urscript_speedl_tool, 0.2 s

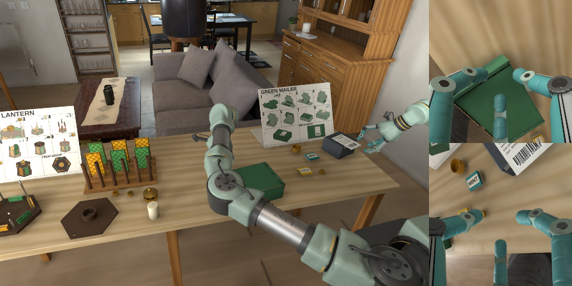R 655 642 956, -42 84 34, 64 54 -54, 49, tips 0 -34 146, 27 16 146, -27 16 146. L 14 643 818, -9 97 22, -34 -24 91, 38, tips 0 27 147, 24 -13 146, -23 -14 147. Base. Camera 1605, 1 56 83, 100 -1 0

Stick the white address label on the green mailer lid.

speedl(in_tool([0.114, -0.004, 0.020, 0.38, 0.00, 0.00]), a=5) # right
rq_move(183) # right
set_thumb([0.000, 0.010, 0.000]) # right
set_index([-0.011, -0.006, -0.002]) # right
set_middle([0.016, -0.010, -0.003]) # right
speedl(in_tool([0.000, 0.000, 0.000, 0.00, 0.00, 0.00]), a=5) # left
rq_move(186) # left
set_thumb([0.000, 0.000, 0.000]) # left
set_index([0.000, 0.000, 0.000]) # left
set_middle([0.000, 0.000, 0.000]) # left
set_base([0.000, 0.000, 0.00])
